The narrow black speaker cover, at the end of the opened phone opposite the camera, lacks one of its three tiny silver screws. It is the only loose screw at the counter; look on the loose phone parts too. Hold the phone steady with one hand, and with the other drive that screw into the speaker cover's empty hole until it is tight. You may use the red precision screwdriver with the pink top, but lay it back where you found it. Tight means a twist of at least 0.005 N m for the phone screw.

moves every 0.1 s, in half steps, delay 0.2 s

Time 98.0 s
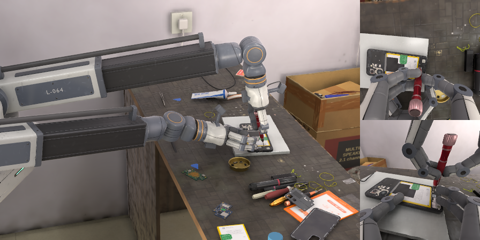C528 R556717628594527522526485405060t500461637i512538639m488538639e478696602 L561707621516599502513500401001t500510629i512494629m488491631e527650619

R500502500 L500502500512574502500
L501502502512576502500
L501502502513576501500
L500500500513574501500
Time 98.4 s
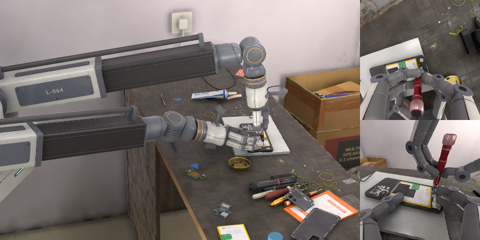C528 R556717628594527521526485405060t500461637i512538639m488538639e478696602 L561707621516599501464507407001t500510629i512494629m488491630e527650619

L501500497512574502500
L502502499512576502500
L500502500512576502500
L500500500513574501500
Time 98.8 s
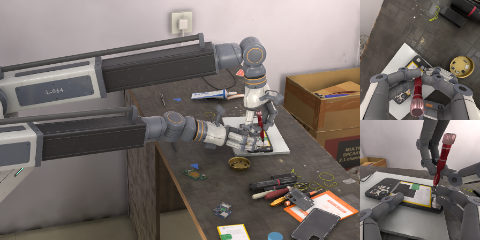C528 R556717628594527521526485405060t500461637i512538639m488538639e478696602 L561707621515599502421513440000t500510629i512494629m488491630e527650619

L500500500513574501500
L500502500512576502500
L501502502512576502500
L501500502512576502500
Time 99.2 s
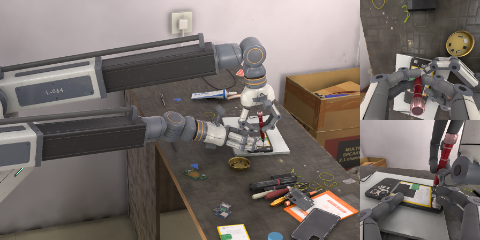C528 R556717628594527521526485405060t500461637i512538639m488538639e478696602 L561707621515599502402516491000t500510629i512494629m488492630e527650619

L500500500512574502500
L500502500512574502500
Rt500500501 L502502499513576499500
L502502499513576499500
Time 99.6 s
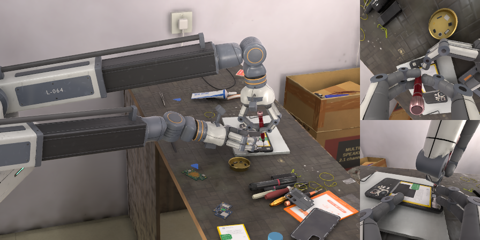C528 R556717628594527521526485405060t500461637i512538639m488538639e478696602 L561707621515599502411513544000t500510629i512494629m488492630e527650619

L500500500512576502500
L500500500512574502500
Rt500499500 L500502500513574501500
L500502500513576501500
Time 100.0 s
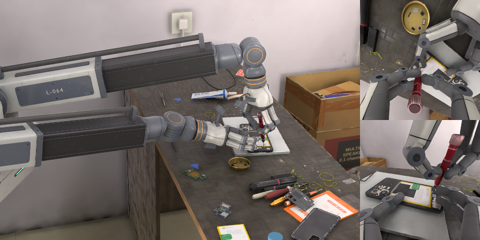C528 R556717628594527522526485405059t500461638i512538639m488538639e478696602 L561707621516599501448507585000t500510629i512493630m488493630e527650619

L500500500513576501500
L501500502512564502500
R500502500t500499499 L502500499505536502500
L502500499m500500501
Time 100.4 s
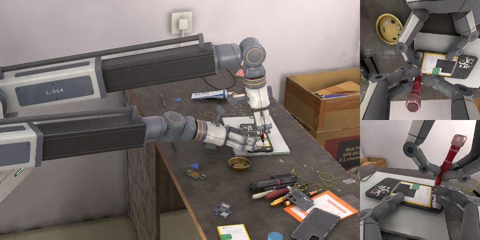C528 R556717628594527522526485405060t500461638i512538639m488538639e478696602 L561707621516599502497499600000t500510629i512492630m488494629e527650619

hold
R500500500
hold
hold
R500502500 L500502500502508499500
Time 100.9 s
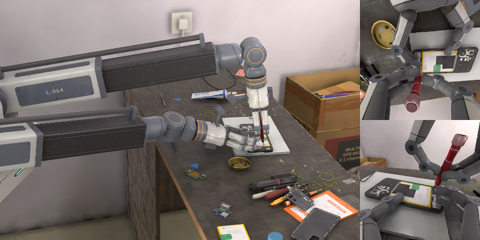C528 R556717628594527521526485405060t500461637i512538639m488538639e478696602 L561707621515599501502498600000t500510629i512492630m488494629e527650619

Rt500500501 L500502500504526500500t500497499
L500502500506542499500
L501500502509550501500
L501500502509552501500
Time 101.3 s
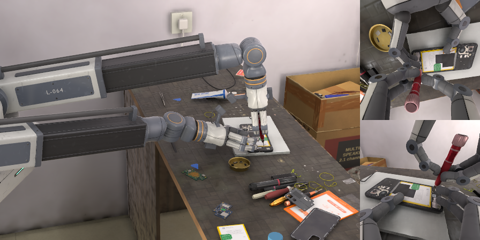C528 R556718628594527521526485405060t500461638i512538639m488538639e478696602 L561707621516599501518496598000t500509629i512492630m488494629e527650619

L502500499509552501500
L500502500506542499500t500499499i500503499
Rt500499500 L500500500504524500500
hold
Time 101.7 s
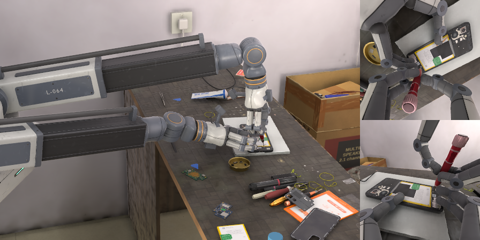C528 R556717628594527522526485405060t500461638i512538639m488538639e478696602 L561707621516599502551490586000t500509629i512491631m488495629e527650619

L502500499
hold
hold
L503500501
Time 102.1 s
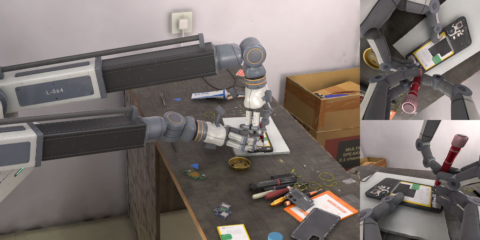C528 R556717628594527522526485405060t500461638i512538639m488538639e478696602 L561707621516599502554490584000t500509629i512492631m488495629e527650619

L505500502499500498500
Lt500501500i500500499m500497501
Lt500503501i500498500m500495501
Lt500503501i500497500m500494501
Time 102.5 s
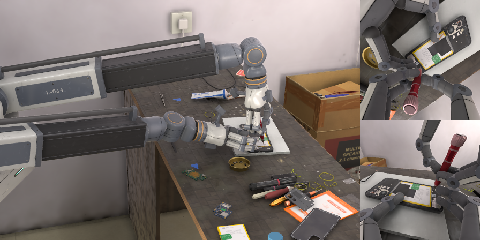C528 R556717628594527522526485405060t500461638i512538639m488538639e478696602 L562707621516599502554490584000t500510629i512492630m488495629e527650619

Lm500494502
Li500498500m500494502
L500500500497484499500t500501500m500495502
L500500500491442499500
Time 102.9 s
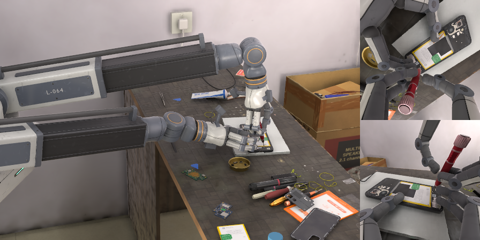C528 R556717628594527522526485405060t500461638i512538639m488538639e478696602 L562707621516599502554490584006t500512630i512488630m488490630e527650619

L500500500485408500500m500497501
L500498500482394499500m500498501
L500498500481392497500
L500496500481390497500i500500501
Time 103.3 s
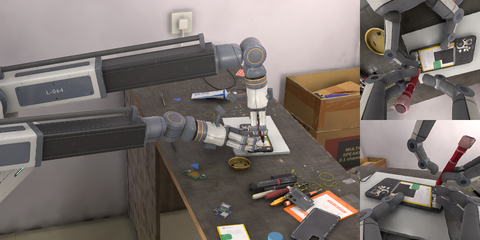C528 R556717628594527522526485405060t500461638i512538639m488538639e478696602 L561707621516599502501498600009t500513629i512488630m488486631e527650619

L500496500480390498500m500501501
Rt500499500 L500496500480390500500m500501500
L500496500480392500500i500501500m500502499
L500494500481392497500m500502499
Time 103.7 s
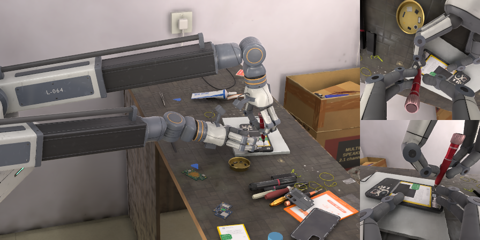C528 R556717628594527522526485405060t500461638i512538639m488538639e478696602 L561707621516599502430510570009t500513629i512487631m488486632e527650619

L498494501481390497500
L500496500482390499500
L500496500480392500500i500501499
R500500500 L500496500480392498500
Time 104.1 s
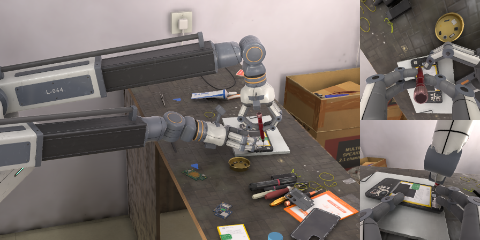C528 R556717628594527522526485405060t500461637i512538639m488538639e478696602 L561706622516599502401516498008t500513630i512488631m488488631e527649619

L498496501481390497500
R500502500 L500496500482390499500
L500496500480392500500t500499500
L500496500480392498500
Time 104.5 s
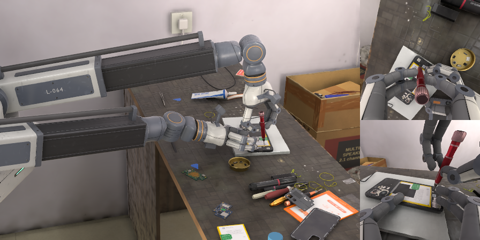C528 R556717628594527522526485405060t500461637i512538639m488538639e478696602 L561705621516599502433513427008t500513630i512488631m488488631e527648619

L498496501481390497500
L499496498482390499500
L499496498482392499500
L500496500481392497500
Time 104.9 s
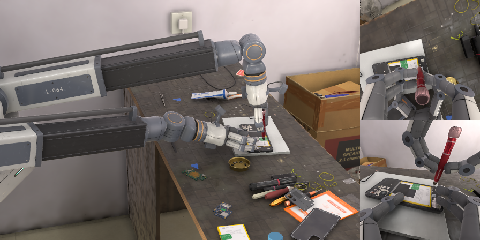C528 R556717628594527522526485405060t500461637i512538639m488538639e478696602 L561704621516599502505501400008t500513630i512488631m488488631e527648619

L498494501481390497500t500499499
L498494501480390498500
L500496500480390500500
L500496500480392500500
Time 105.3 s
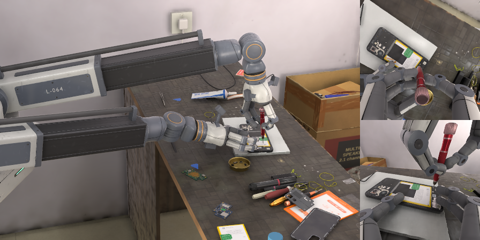C528 R556717628594527522526485405060t500461637i512538639m488538639e478696602 L561704621517599502574489434007t500513629i512488631m488488631e526647619

L500496500484408498500
L500498500491448499500
L500498500497482499500t500500499
hold
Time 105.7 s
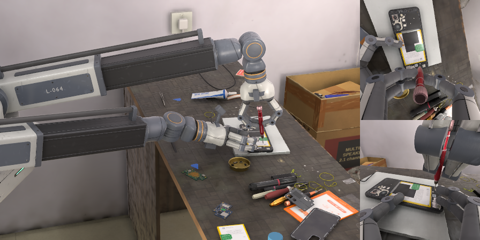C528 R556717628594527522526485405060t500461637i512538639m488538639e478696602 L561703621516599502598484490007t500512629i512488631m488488631e527647619

Lt500501500m500505500
L500500500
Lm500505500
Lm500500499
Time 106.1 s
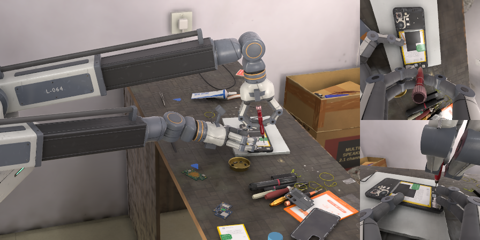C528 R556718628594527522526485405060t500461637i512538639m488538639e478696602 L561703621517599502598483491007t500513629i512488631m488491631e526647619

Lt500498499i500502499m500501499
Lt500497499i500503499m500501499
L500500500
Lt500497499i500503499
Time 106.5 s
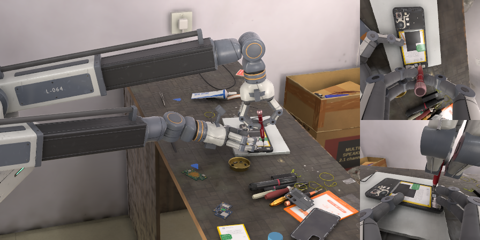C528 R556718628594527522526485405060t500461637i512538639m488538639e478696602 L561703621517599502598483491005t500513629i512489630m488493630e526647619

Lm500501499
L500500500
Lm500501500
R501502502 Li500504498
hold
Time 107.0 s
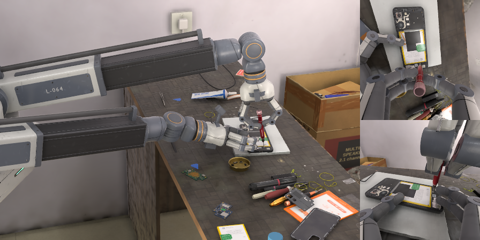C528 R556718628594527521526485405060t500461637i512538639m488538639e478696602 L561703621517599502598483491003t500512629i512489631m488494629e526647619

R500500500
hold
Li500502499
Lt500499500i500501500
Rt500500501 L500500500503512501500t500501500i500499500m500499500
L500500500507544501500t500502500i500499500m500498500
L502500499512570502500
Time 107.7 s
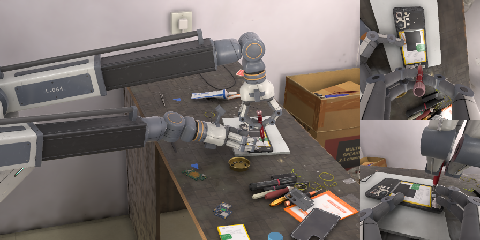C528 R556718628594527521526485405060t500461637i512538639m488538639e478696602 L561703621517599502598483490003t500512629i512488631m488494630e526647619

L501500502513582501500m500499500
Rt500499500 L500498500515582500500
L500498500515582500500t500499500i500501500m500497500
L500498500514584503500
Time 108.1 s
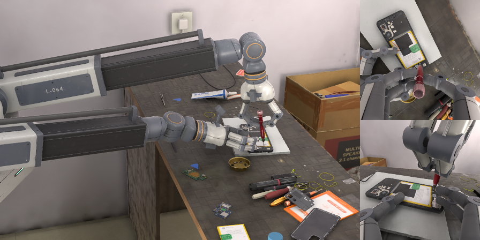C528 R556718628594527522526485405059t500461638i512538639m488538639e478696602 L561704621517599502582487444006t500513629i512487631m488493630e526647619

R500502500 L500500500514584503500m500497500
L500500500513570501500
R500500500t500499500 L500500500506540499500
hold
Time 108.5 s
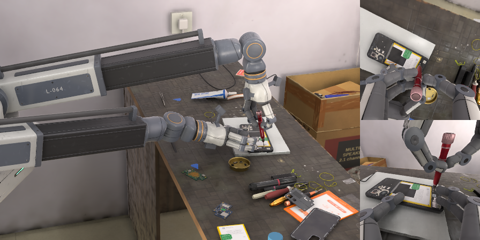C528 R556718628594527522526485405060t500461638i512538639m488538639e478696602 L561704621516599502536496407006t500513629i512488631m488490630e527647619

hold
L500498500
hold
hold
Lt500495501i500505500m500504501
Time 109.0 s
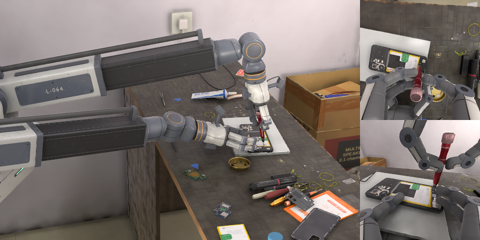C528 R556718628594527522526485405060t500461638i512538639m488538639e478696602 L561704621517599502525497403006t500513629i512488631m488489630e527647619

hold
L500500500i500505500m500504501
Rt500499499 Lt500500499i500501499m500501500
Lt500498498i500502498m500501499
R500502500 Li500503498m500502498
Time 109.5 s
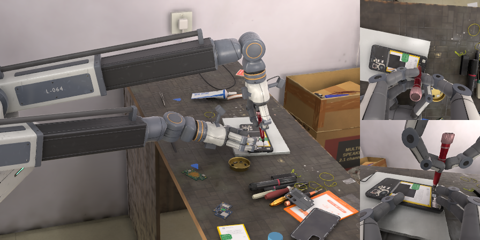C528 R556718628594527521526485405060t500461637i512538639m488538639e478696602 L561703621517599502526497403001t500510630i512491631m488492631e526647619

Rt500499500 Lt500497498i500503498
R500500500 Lt500497498
L500500500m500502499
Rt500499501
L500500500
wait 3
L502502499
L502502499503510501500
L500500500507532501500
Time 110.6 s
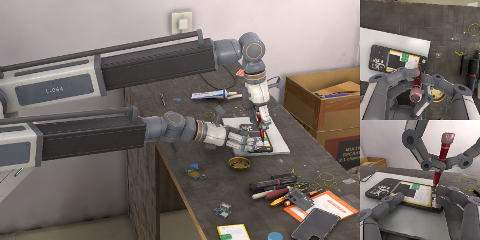C528 R556718628594527522526485405060t500461637i512538639m488538639e478696602 L561704621517599502526497403001t500509629i512491630m488492630e527647619

L500500500509554501500
R500502500 L500500500511562500500
L501502502512564502500t500498500m500501500
R500500500 L500502500512562502500
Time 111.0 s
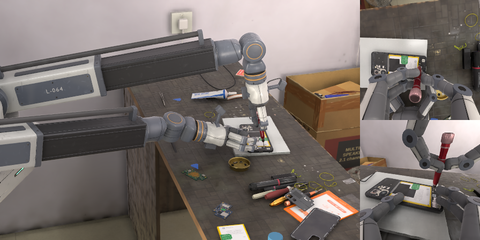C528 R556718628594527522526485405060t500461637i512538639m488538639e478696602 L561704621517599502499502400000t500509629i512491630m488493630e527647619

L500502500512562502500
Rt500500501 L500500500511564500500t500498499
L502500499511564500500
L502502499512562502500
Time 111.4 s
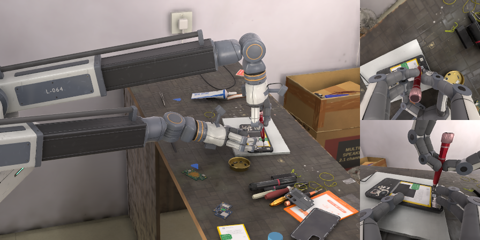C528 R556718628594527521526485405060t500461637i512538639m488538639e478696602 L561704621516599502455510411000t500509629i512491630m488494630e527648619

Rt500499500 L500502500512562502500i500503499
L500500500510564502500
L501500502509554501500
L501500502504530500500t500498499
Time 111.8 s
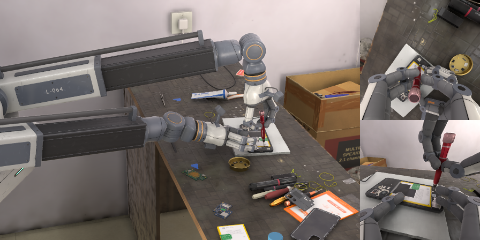C528 R556718628594527522526485405060t500461638i512538639m488538639e478696602 L561704621517599502421515441000t500509629i512491631m488495629e527648619

hold
Rt500500499
hold
L500496500
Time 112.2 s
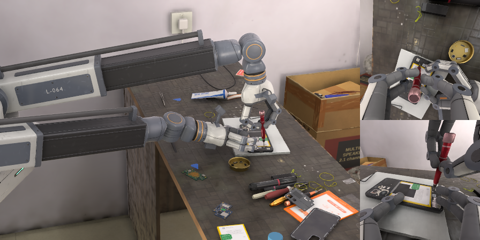C528 R556718628594527522526485405060t500461638i512538639m488538639e478696602 L561704622517599502411516458000t500509629i512491631m488495629e527648619

R500502500 L499490498
L497480499
R500500500t500499501 L491464499i500504499m500501500
L488448498t500498499m500501500
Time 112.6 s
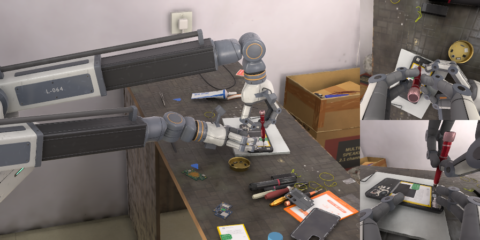C528 R556718628594527521526485405059t500461637i512538639m488538639e478696602 L561703621517599502411516458000t500509629i512491631m488494630e526646619

L486438497t500497499
L486440497i500504498
L487450499
L491466499
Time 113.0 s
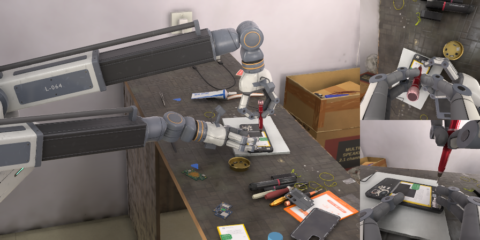C528 R556718628594527522526485405060t500461637i512538639m488538639e478696602 L558692621517599502411516458000t500508629i512492631m488495630e524636618

L496482500
L500494500
hold
hold
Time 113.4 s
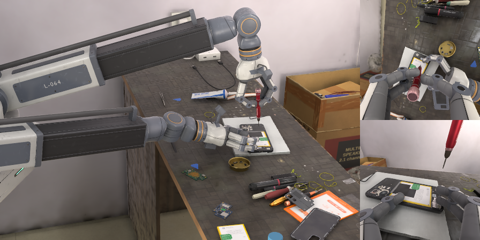C528 R556718628594527522526485405060t500461637i512538639m488538639e478696602 L557686621517599502411516458000t500508629i512492631m488495630e523632618

R493488499
R486480493498500501500
R475476478486496504500
R470482461475494507500
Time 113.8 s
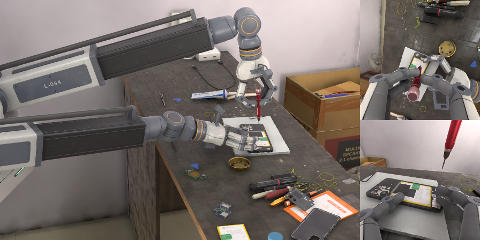C528 R555716627594527521526484405060t500461638i512538639m488538639e476694601 L557687621517599502411516457000t500508629i512492631m488495630e523632618

R466486451467492510500
R465488450465490511500
R465490450465490511500
R469494453466490508500
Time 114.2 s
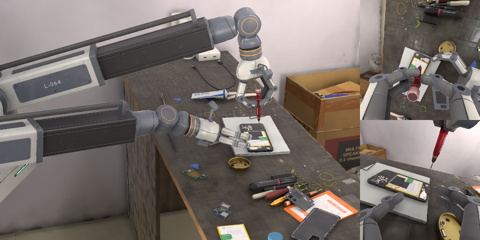C528 R548713618591537520533467412060t500461638i512538639m488538639e471687594 L557687621517599502411516457000t500508629i512492631m488495630e523632618

R480506463475494507500
R492520475486496504500
R501528487494498502500
R503526492
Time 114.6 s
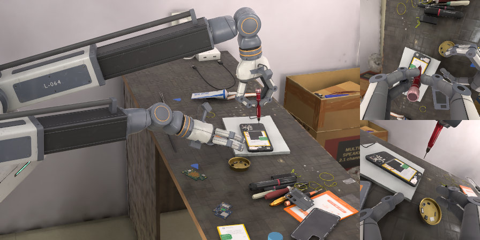C528 R543714610588545517539454420060t500461638i512538639m488538639e467684588 L557687621517599502411516457000t500508629i512492631m488495630e523632618

R503514497
hold
hold
R502500499
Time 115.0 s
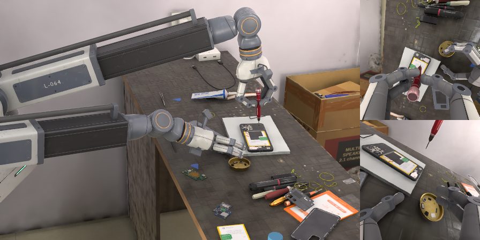C528 R543718609587545517540454421060t500461638i512538639m488538639e468686587 L557687621517599502411516458000t500508629i512492631m488495630e523632618

R504498500
R506498499
R507498501t500500499
R512498502
R517498504
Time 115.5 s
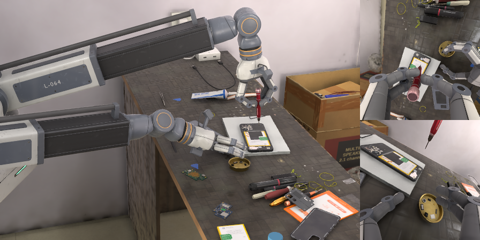C528 R545718609587545517540454421060t500461637i512538639m488538639e469686587 L557687621517599502411516458000t500508629i512492631m488495630e523632618

R523498503t500500501
R526498504t500500501
R528498505
R528498505
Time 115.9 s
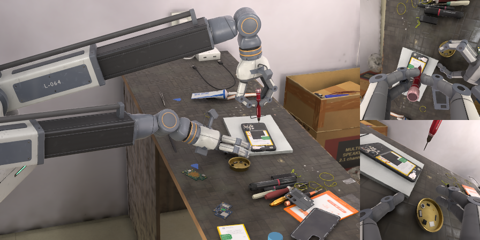C528 R549718610587545517540453421060t500461637i512538639m488538639e473686588 L557687621517599502411516458000t500508629i512492631m488495630e523632618

R530498504
R529498503
R529498503
R528498503
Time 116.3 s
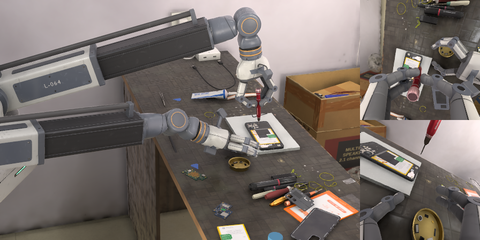C528 R555718611587545517540453421060t500461638i512538639m488538639e479686589 L557687621517599502411516457000t500508629i512492631m488495630e523632618

R524498505
R519498503
R512498503
R507498501
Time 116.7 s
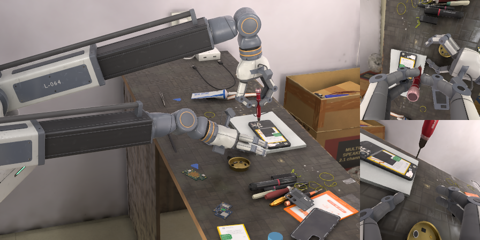C528 R560718611587545517540453421060t500461638i512538639m488538639e484686590 L557687621517599502411516458000t500508629i512492631m488495630e523632618

hold
hold
hold
R491492499t500505495i500492492m500491492
R481482497t500512492i500488492m500488492
